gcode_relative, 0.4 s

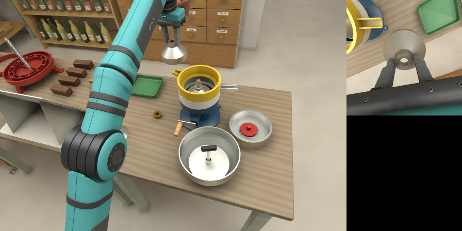R 984 -154 267, 0 -1 -100, 35 94 -1, 38. Camera 274 -343 721, 60 20 -78, 18 -98 -12

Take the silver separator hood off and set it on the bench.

G91 G1 X6.0 Y1.2 Z-92.4 A-0.2 B-0.2 C-6.0 S0.0
